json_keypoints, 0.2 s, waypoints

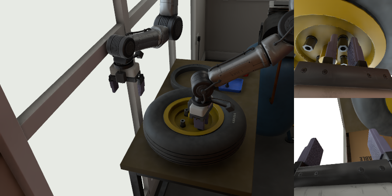R 420 -315 252, 0 0 -100, 0 100 0, 94. L 390 -48 113, 0 0 -100, 98 -21 0, 24. Camera 1198 94 837, -74 -32 -59, -33 94 -10
{"right": {"points": [419.9, -314.7, 371.6, 419.8, -371.6, 251.6, 419.9, -257.6, 251.6]}, "left": {"points": [389.9, -48.2, 232.7, 411.4, -52.7, 112.7, 368.7, -43.5, 112.7]}}

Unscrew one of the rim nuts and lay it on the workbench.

{"right": {"points": [420.0, -314.8, 371.7, 419.9, -371.8, 251.6, 420.0, -257.8, 251.7]}, "left": {"points": [391.6, -49.1, 233.7, 407.6, -64.2, 113.7, 376.0, -34.0, 113.7]}}
